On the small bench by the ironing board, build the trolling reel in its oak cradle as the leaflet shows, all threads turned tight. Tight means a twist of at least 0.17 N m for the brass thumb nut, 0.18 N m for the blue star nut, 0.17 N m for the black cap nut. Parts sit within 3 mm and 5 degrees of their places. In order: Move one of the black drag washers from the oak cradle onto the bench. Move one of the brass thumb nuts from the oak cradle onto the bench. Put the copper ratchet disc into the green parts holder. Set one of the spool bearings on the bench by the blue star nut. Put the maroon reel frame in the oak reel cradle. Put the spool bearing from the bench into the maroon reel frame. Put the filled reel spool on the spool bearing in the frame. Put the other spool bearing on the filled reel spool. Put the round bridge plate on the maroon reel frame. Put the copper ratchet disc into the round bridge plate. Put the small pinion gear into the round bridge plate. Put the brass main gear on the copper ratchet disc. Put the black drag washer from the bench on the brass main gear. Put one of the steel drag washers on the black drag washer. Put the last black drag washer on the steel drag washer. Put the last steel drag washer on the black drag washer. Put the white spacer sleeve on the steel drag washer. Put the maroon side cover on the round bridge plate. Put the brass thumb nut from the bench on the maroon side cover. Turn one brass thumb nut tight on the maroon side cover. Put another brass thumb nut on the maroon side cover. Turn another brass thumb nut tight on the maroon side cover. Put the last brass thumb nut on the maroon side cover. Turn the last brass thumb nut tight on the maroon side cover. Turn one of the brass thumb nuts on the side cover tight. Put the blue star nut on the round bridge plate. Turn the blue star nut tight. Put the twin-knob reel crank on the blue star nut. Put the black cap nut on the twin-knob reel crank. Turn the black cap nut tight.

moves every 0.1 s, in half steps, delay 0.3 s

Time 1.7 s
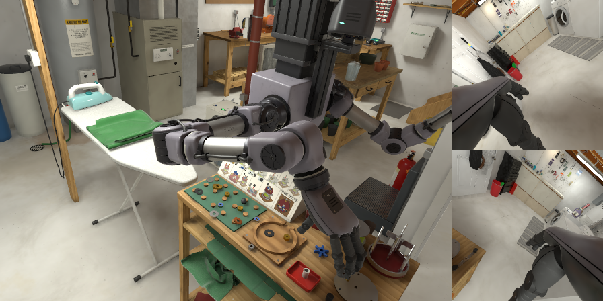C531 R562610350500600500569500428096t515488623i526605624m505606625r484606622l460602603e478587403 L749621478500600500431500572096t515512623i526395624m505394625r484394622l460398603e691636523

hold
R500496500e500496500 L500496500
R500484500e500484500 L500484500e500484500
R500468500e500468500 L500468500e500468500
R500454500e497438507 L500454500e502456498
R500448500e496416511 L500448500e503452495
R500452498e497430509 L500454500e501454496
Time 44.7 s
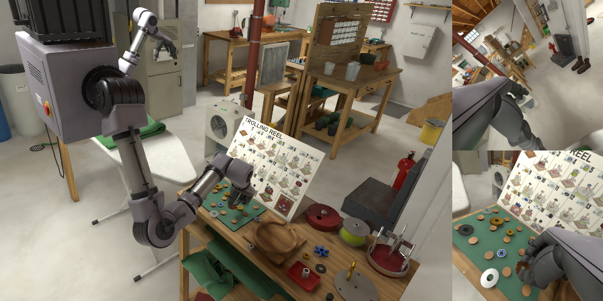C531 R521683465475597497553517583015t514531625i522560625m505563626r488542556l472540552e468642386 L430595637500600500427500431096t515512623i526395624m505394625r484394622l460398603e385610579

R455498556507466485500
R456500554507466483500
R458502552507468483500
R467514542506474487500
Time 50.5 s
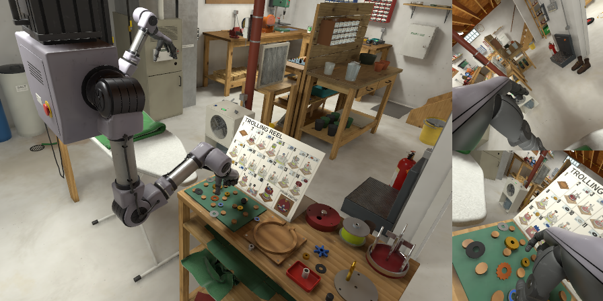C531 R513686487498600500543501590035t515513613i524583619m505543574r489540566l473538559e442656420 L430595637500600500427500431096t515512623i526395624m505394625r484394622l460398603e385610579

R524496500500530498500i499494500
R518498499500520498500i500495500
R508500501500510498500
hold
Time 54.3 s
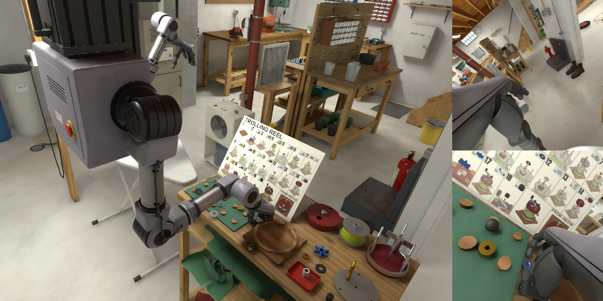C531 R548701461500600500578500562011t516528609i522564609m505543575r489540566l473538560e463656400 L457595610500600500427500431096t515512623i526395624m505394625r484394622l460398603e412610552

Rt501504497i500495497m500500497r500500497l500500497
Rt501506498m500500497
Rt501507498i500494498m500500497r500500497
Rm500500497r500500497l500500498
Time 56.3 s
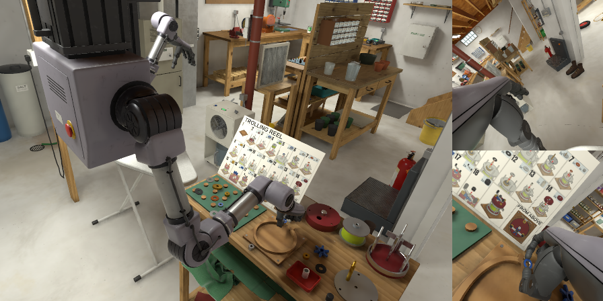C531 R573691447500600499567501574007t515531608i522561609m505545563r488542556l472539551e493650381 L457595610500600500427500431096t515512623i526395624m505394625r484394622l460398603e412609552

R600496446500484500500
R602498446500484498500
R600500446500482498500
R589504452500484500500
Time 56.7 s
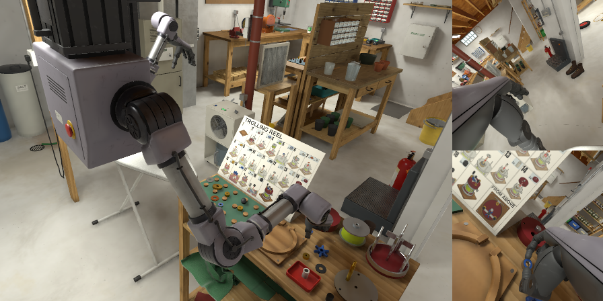C531 R595690436499600500557501582007t515531608i522561609m505545563r488542556l472539551e512640375 L457595610500600500427500431096t515512623i526395624m505394625r484394622l460398603e412610552

R561520467500490500500
R528538485
R504538497498498498500
hold
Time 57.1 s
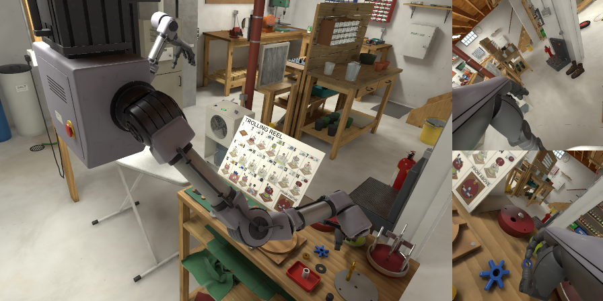C531 R615690425499600500547500588007t515531608i522561609m505545563r488542556l472539551e529628383 L457595610500600500427500431096t515512623i526395624m505394625r484394622l460398603e412610552

hold
hold
hold
hold
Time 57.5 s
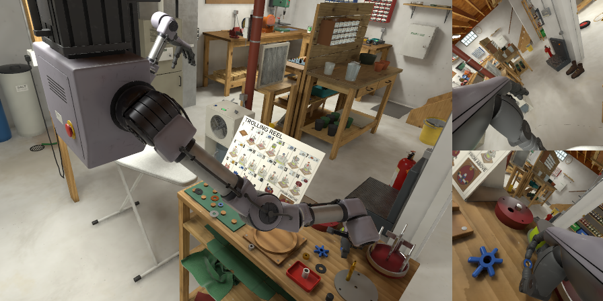C531 R619695423500600500545500590007t515531608i522561609m505545563r488542556l472539551e534625390 L457595610500600500427500431096t515512623i526395624m505394625r484394622l460398603e412610552

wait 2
R498514498
R496526499
R496530499502500500500
R500520500t501504499r500501500l500501500
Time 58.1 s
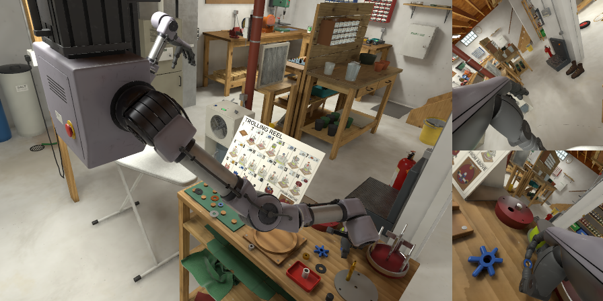C531 R619696423500600500545500589007t515531608i522561609m505545563r488542556l472539551e534625390 L457595610500600500427500431096t515512623i526395624m505394625r484394622l460398603e412610552

R500510500t500501499i500498499
Rt500499500i500501500r500499500l500499500
Rr500499500l500499500
Rt500499500i500501500
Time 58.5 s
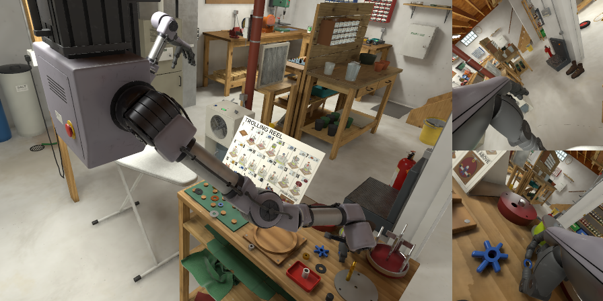C531 R618701423500600500545500589007t515531608i522561609m505545563r488542556l472539551e535624393 L457595610500600500427500431096t515512623i526395624m505394625r484394622l460398603e412610552

Ri500501500
Rt500497500i500503500
Rt500496500i500504500
Rt500497500m500500501r500500501l500500501
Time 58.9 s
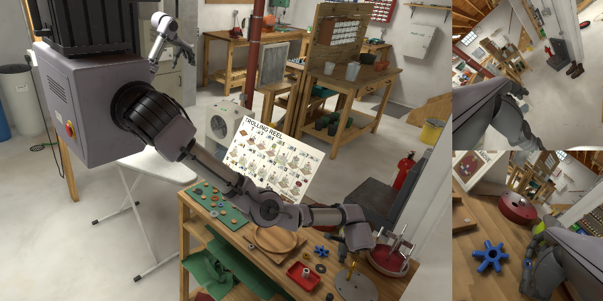C531 R618701423500600500545500589009t515529608i522562609m505545563r488542556l472539551e535624393 L457595610500600500427500431096t515512623i526395624m505394625r484394622l460398603e412610552

Rt500499500m500499505r500499505l500499504
Rm500498507r500498506l500499505
Rm500499507r500498506l500499505
Rm500500506r500500505l500499504
Rl500500503
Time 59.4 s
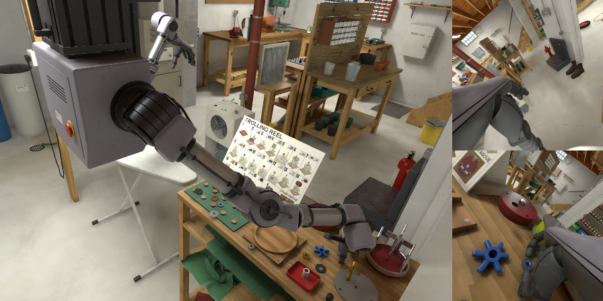C531 R618701423500600500545500589014t515526608i523566609m505544564r488541558l473539552e535624393 L457595610500600500427500431096t515512623i526395624m505394625r484394622l460398603e412610552

Rm500500503l500500502
R500496500r500500501
R502476498m500500501
R502452498
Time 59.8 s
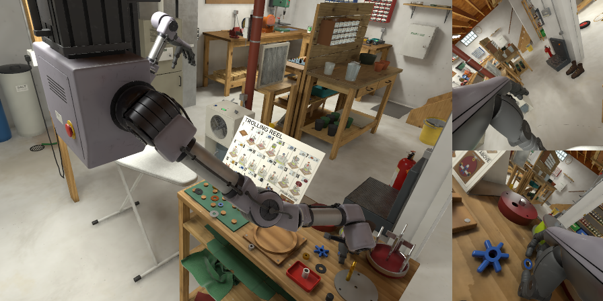C531 R618701423500600500545500589014t515526608i523566609m505543573r489540565l473537558e535624393 L457595610500600500427500431096t515512623i526395624m505394625r484394622l460398603e412610552

R500426498
R498414500
R500420500
R500440500
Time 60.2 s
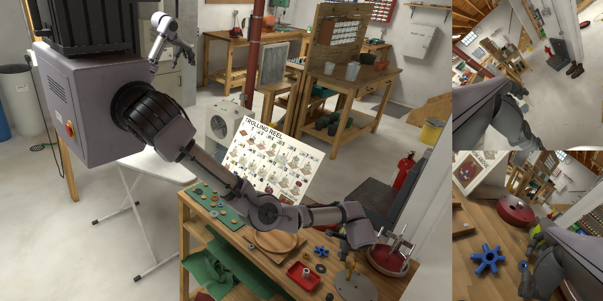C531 R619696423501600500545500589014t515526608i523566609m505543574r489540566l473538559e533625389 L457595610500600500427500431096t515512623i526395624m505394625r484394622l460398603e412610552

R498466500
R500488500500500500500
hold
hold
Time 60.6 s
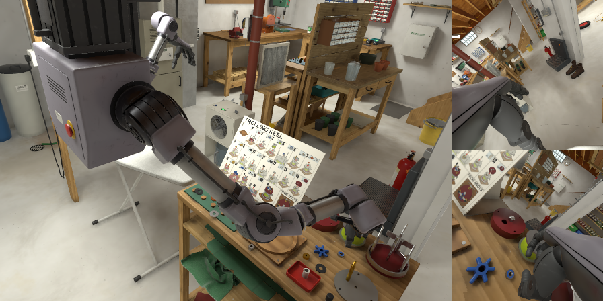C531 R618680423501600500545500589014t515526608i523566609m505543574r489540566l473538559e532625380 L457595610500600500427500431096t515512623i526395624m505394625r484394622l460398603e412610552

R500500500
Rt500498504i500505506m500500504
Rt500488513i501516515m500502521
Rt500476516i502530515m500522542
Rt500468511i503530508m500555545
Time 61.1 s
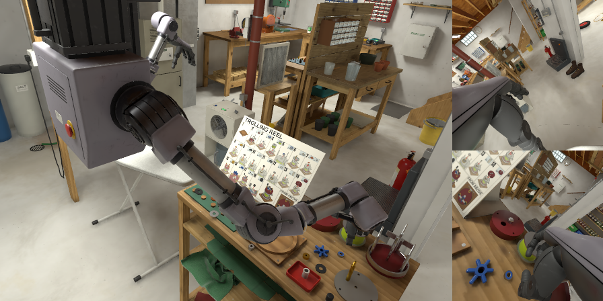C531 R618679423501600500545500589014t515526608i523566609m505543574r489540566l473538559e532625379 L457595610500600500427500431096t515512623i526395624m505394625r484394622l460398603e412610552

Rt501474503i502523500m500554529
Rm500542509
Rt500493499m500519500
hold
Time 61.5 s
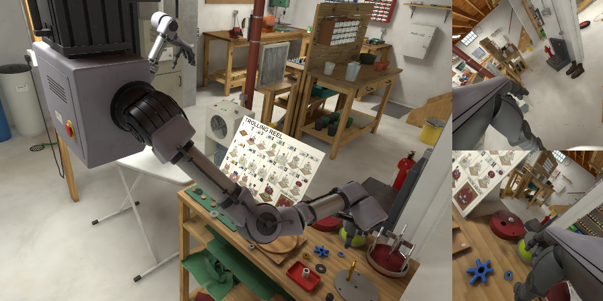C531 R618679423501600500545500589060t515504624i525595626m505563616r489540566l473538559e532625379 L457595610500600500427500431096t515512623i526395624m505394625r484394622l460398603e412610552

hold
hold
R500478500
R500452500
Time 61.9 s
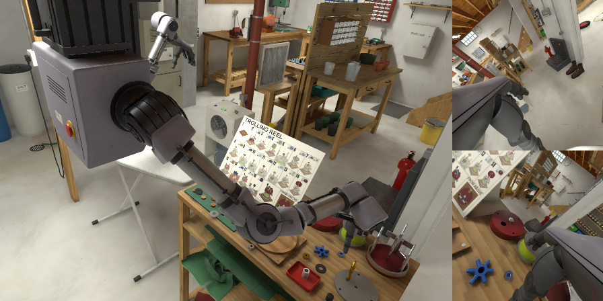C531 R618679423501600500545500589096t515488623i526606624m505606625r489540566l473538559e532625379 L457595610500600500427500431096t515512623i526395624m505394625r484394622l460398603e412610552

R502422498
R504408499500500498500t500506501i499494501m500498500
R520406499496498490500t500510501i499491501m500495500
R534422496493494481500t500512501i499489501m500491500
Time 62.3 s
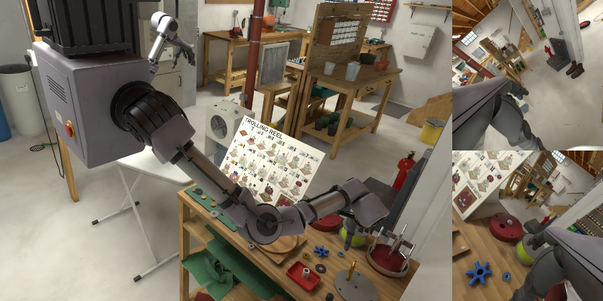C531 R618674423501600500545500589096t515488623i526606624m505606625r489540566l473538559e532624377 L457595610500600500427500431096t515512623i526395624m505394625r484394622l460398603e412610552

R546454496489492473500t500512500i499490500m500490500
R552482493487492470500t500511500i499489500m500489500
R552498495486492468500t500511500i499489500m500489500
R554500495486492466500t500511500i499489500m500489500
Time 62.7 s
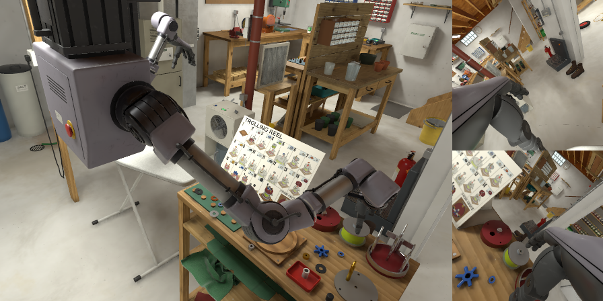C531 R622656423508600498543499590087t515497624i525597625m505601625r489540566l473538559e535619374 L457595610500600500427500431096t515512623i526395624m505394625r484394622l460398603e412610552

R556500495486492466500t500512500i499489500m500489500
R556500495486492466500t500512500i499489500m500489500
R554502495486492466500t500510500i499489500m500489500
R554506495488492466500t500509500i499489500m500489500
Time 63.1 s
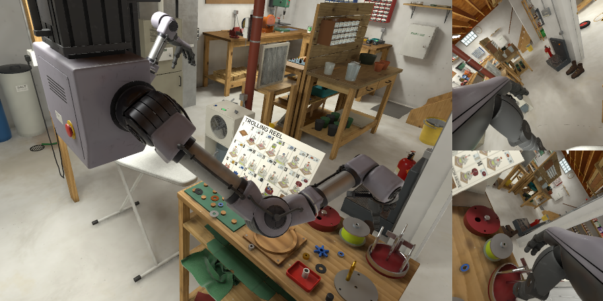C531 R634653421531595489537498593060t515510624i524584625m505588625r489540566l473538559e536619380 L457595610500600500427500431096t515512623i526395624m505394625r484394622l460398603e412610552

R552518495488492467500t500509500m500488500
R546532494489494471500t500507500i500495500m500489500
R526544498493496483500t500503500i500496500m500495500
R510546498497498492500t500499500i500499500
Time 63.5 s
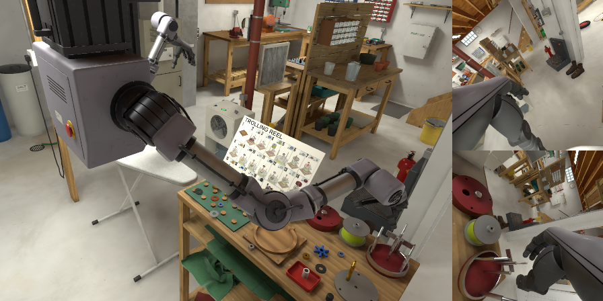C531 R647653420553583484531499595034t515523624i523570625m505574625r489540566l473538559e538619386 L457595610500600500427500431096t515512623i526395624m505394625r484394622l460398603e412610552

R502532500t500504499i500496499m500498499r500500499l500500499
Rt500501500i500499500m500498500r500500501l500500501
Rm500499500
Rt500504499i500498499m500498499r500500499l500500499
